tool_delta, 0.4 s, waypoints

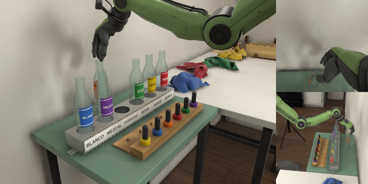R -138 194 802, -24 96 -12, -45 0 90, 39, tips 15 20 124, 21 73 125, 4 74 126, -13 74 122. Base. Camera 1237, 0 38 92, 100 1 0

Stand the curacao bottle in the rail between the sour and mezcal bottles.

R492501526500500499466t500516500i500488500m500486499r500488500 B500500500
